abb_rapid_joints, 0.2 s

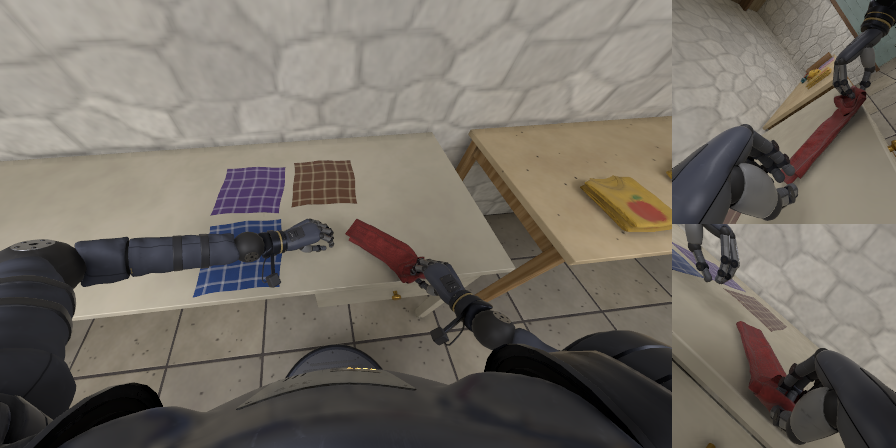R joints -45 49 -6 128 -30 -18 66, 345 -261 840, 42 12 -90, 87 24 43, 8, tips 16 37 123, 21 60 125, 4 61 125, -13 57 121, -28 59 109. L joints 63 42 -106 103 71 6 -10, 452 -7 874, 18 -50 -85, -29 80 -53, 8, tips 15 -35 124, 21 -58 125, 4 -59 126, -12 -59 122, -28 -61 109. Torso joints 753. Base. Head -5 55. Camera 122 -7 1454, 57 -5 -82, -9 -100 0
T_ROB_R: MoveAbsJ [-45.0,49.3,-6.2,127.7,-29.5,-18.3,65.7], vmax, fine, tool0;
T_ROB_R: g_MoveTo 8.1;
T_ROB_R: Set_thumb [15.6,37.2,123.1];
T_ROB_R: Set_index [21.2,59.6,125.0];
T_ROB_R: Set_middle [4.0,60.9,124.6];
T_ROB_R: Set_ring [-12.6,56.9,121.3];
T_ROB_R: Set_little [-28.1,58.8,109.4];
T_ROB_L: MoveAbsJ [63.5,42.0,-106.5,103.1,70.7,5.8,-10.1], vmax, fine, tool0;
T_ROB_L: g_MoveTo 8.4;
T_ROB_L: Set_thumb [14.8,-35.0,124.0];
T_ROB_L: Set_index [21.1,-58.4,125.2];
T_ROB_L: Set_middle [3.8,-58.5,125.5];
T_ROB_L: Set_ring [-12.4,-58.8,121.7];
T_ROB_L: Set_little [-27.7,-60.6,109.2];
Set_torso [753.3];
Set_base [0.0,0.0,0.0];
Set_head [-5.0,55.0];

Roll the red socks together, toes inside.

T_ROB_R: MoveAbsJ [-39.3,63.6,-12.6,132.7,-16.2,-30.7,65.1], vmax, fine, tool0;
T_ROB_R: g_MoveTo 0.0;
T_ROB_R: Set_thumb [15.6,42.2,122.1];
T_ROB_R: Set_index [21.2,56.9,124.2];
T_ROB_R: Set_middle [4.0,59.1,124.6];
T_ROB_R: Set_ring [-12.6,55.9,121.3];
T_ROB_R: Set_little [-27.1,57.9,109.4];
T_ROB_L: MoveAbsJ [63.5,42.0,-106.6,103.2,70.7,5.9,-10.0], vmax, fine, tool0;
T_ROB_L: g_MoveTo 8.7;
T_ROB_L: Set_thumb [14.8,-34.9,124.0];
T_ROB_L: Set_middle [3.9,-58.6,125.5];
T_ROB_L: Set_ring [-12.3,-58.9,121.6];
T_ROB_L: Set_little [-28.3,-61.3,109.2];
